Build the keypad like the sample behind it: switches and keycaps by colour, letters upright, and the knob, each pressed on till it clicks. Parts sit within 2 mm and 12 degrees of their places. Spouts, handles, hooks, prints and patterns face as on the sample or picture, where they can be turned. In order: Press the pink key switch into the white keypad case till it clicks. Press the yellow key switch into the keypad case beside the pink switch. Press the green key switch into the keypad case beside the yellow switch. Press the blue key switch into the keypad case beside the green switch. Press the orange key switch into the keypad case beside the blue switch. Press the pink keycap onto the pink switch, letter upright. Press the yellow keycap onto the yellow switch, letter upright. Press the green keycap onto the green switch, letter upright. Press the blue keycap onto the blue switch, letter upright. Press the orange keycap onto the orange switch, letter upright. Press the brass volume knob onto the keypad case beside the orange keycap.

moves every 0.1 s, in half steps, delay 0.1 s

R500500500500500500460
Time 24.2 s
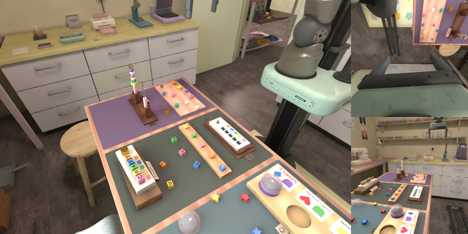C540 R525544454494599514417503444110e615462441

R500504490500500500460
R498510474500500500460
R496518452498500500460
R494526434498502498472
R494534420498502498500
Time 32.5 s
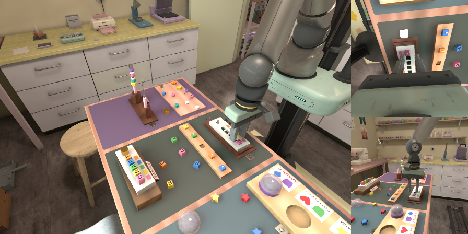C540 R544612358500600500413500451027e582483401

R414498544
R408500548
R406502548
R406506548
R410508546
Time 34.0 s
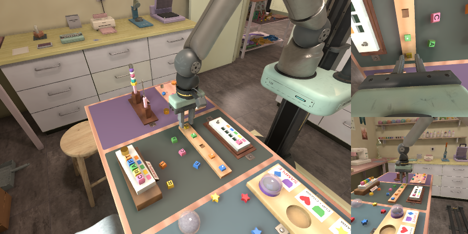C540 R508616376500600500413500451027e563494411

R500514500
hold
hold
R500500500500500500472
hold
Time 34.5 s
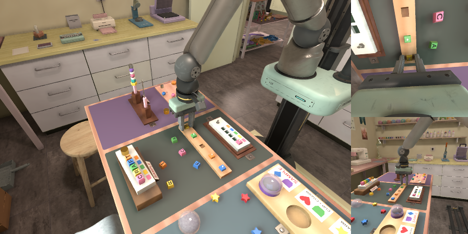C540 R508619376500600500413500451027e561496410

hold
hold
R500498500
R500486500
R504474498
R524470490
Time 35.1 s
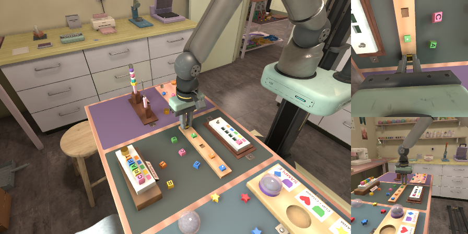C540 R508617376500600500413500451014e562495410

R546472480e536470488
R568476470
R582482464
R588488460
R588492460
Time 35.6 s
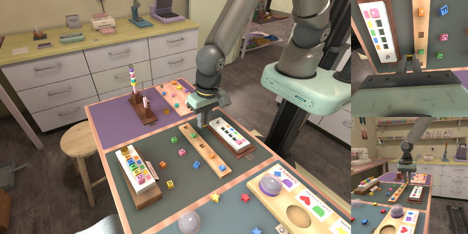C540 R524611369499600500413499451014e572487408

R588498460
R584502464
R566502470
R544504480
R520506490
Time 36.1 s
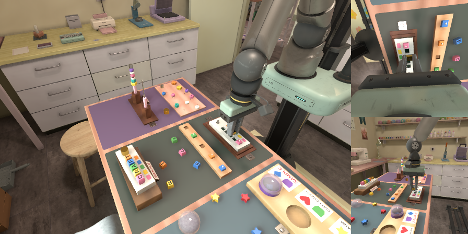C540 R546610359500600500413500451014e583482402

R506508498
hold
hold
hold
R500510500
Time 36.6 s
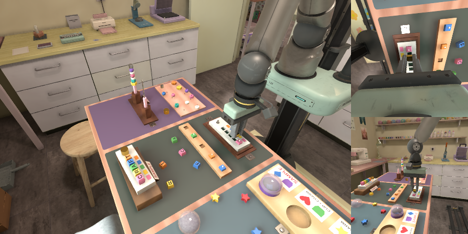C540 R547612359500600500413500451014e584482401

R500520500
R500522500
R500520502
R500520502
R500520500
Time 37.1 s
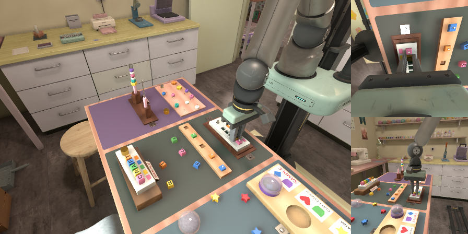C540 R547616359500600500413500451014e582484399

R500520500
hold
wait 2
R500510500
R500502500500500498510
R500500500
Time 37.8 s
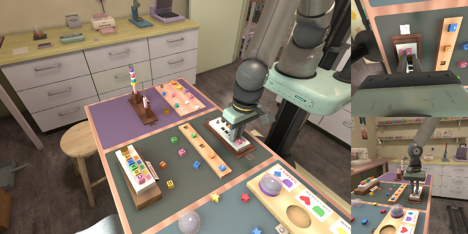C540 R547616359500600500413500451014e582484399

hold
hold
R500496500
R500484500
R496472500500500500503
R474476504
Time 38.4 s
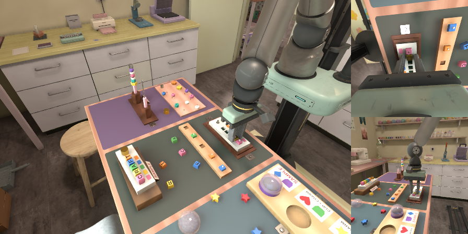C540 R547615359501600500413500451024e582484400

R448488510
R422496516
R406498518
R400502518
R404508518e456534502
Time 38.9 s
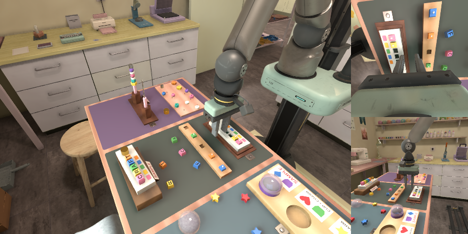C540 R531611362501600500413501451027e575486404

R426512514e466530498
R452516508e474524500
R476512506500500502500e484516500
R492508502
hold
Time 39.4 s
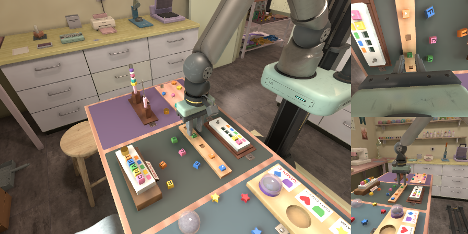C540 R514614365501600500413501451027e566493405

hold
hold
R500512500
R500522500
R500522500
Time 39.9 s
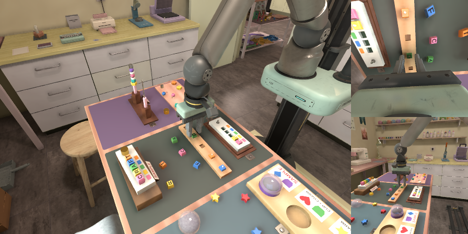C540 R514617365500600500413500451027e565495404

R502514500
hold
R500502500
R500500500500500500472
hold
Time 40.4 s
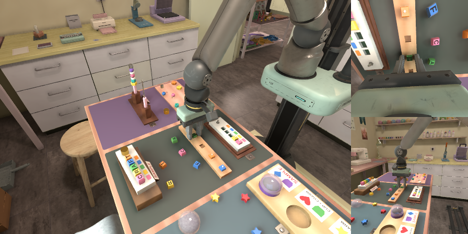C540 R514619365500600500413500451027e565496403

hold
hold
R500498500
R500486500
R504474500
R524468500
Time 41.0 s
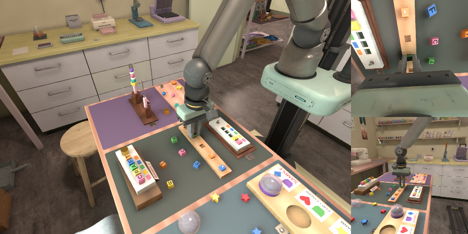C540 R514617365500600500413500451014e565495404

R548470496
R570474494
R586482494
R592490494
R590498494
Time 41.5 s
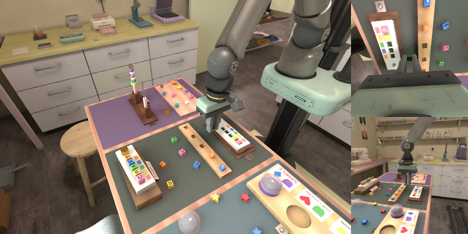C540 R531610364500600500413500451014e575486405

R570502494
R546504496
R522508498
R506508500
R500504500
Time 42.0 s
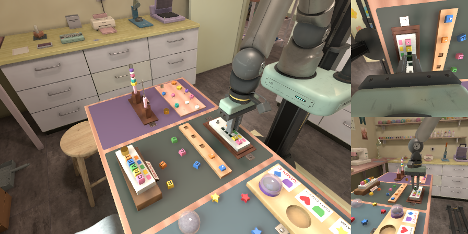C540 R545611363500600500413500451014e583481404

hold
hold
R500510500
R500522500500498500500
R500524500
R500520500
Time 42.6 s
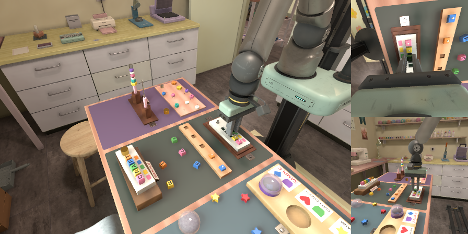C540 R545614363500600500413500451014e581483403

R500520500
R500520500
R500520500
hold
hold
R500524500
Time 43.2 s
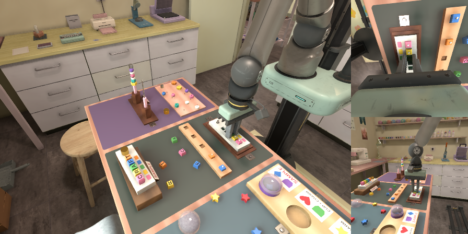C540 R545616363500600500413500450014e580484401

R500528500
hold
hold
R500516500
R500504500500500500510
R500500500
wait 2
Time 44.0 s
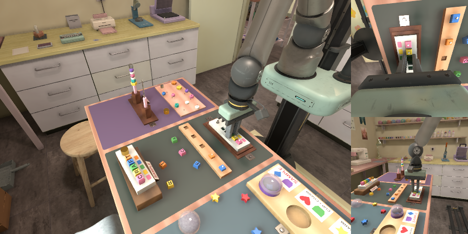C540 R545616363500600500413500450014e580484402

hold
hold
R500498500
R500486500
R498474500
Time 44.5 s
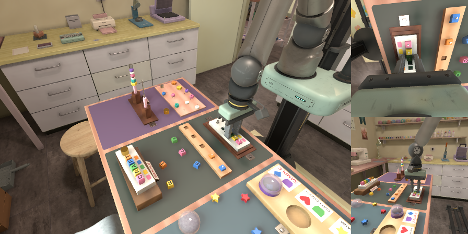C540 R545616363500600500413500450024e580484402

R498482500
R500496500
hold
R500500500500500500484
hold
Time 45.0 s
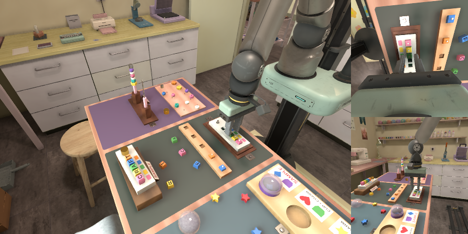C540 R545613363500600500413500450023e582482403

hold
hold
R500504500
R500512500
R500520500
R500526502
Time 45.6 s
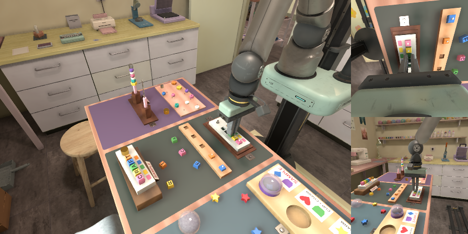C540 R545614363500600500413500450007e581483403

R502528502
hold
hold
R500506502
R500488498502500500521
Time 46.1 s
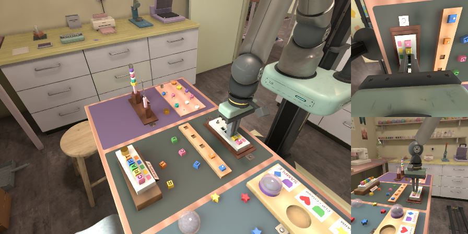C540 R545614363500600500413500450007e581483402

R492480476500500500500
R482482450
R470494430
R466498416e486536452
R464502410
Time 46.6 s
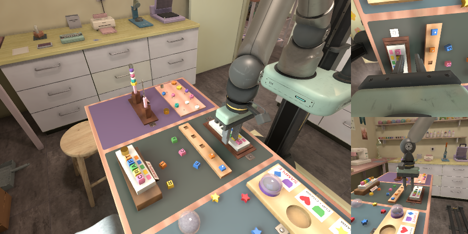C540 R540611351500600500413500450028e580485399

R464508412
R472514432
R482516452
R492512476
R496506494
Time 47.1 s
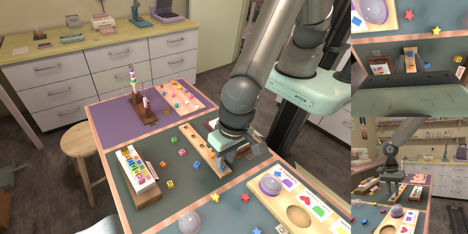C540 R533614332500600500413500450028e576497387

hold
hold
R500502500
hold
hold
hold
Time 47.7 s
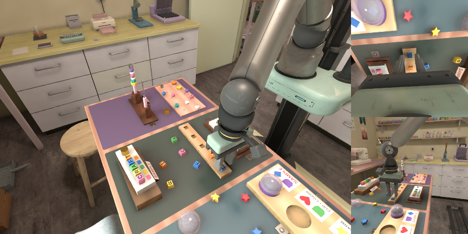C540 R532615332500600500413500450028e575498387

R500512500
R500522502500502500500
R500520500
R500514500
hold
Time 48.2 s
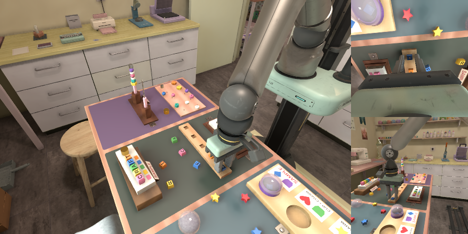C540 R532618332500600500413500451028e574500386

hold
R500500500500500500472
R500500500
hold
hold
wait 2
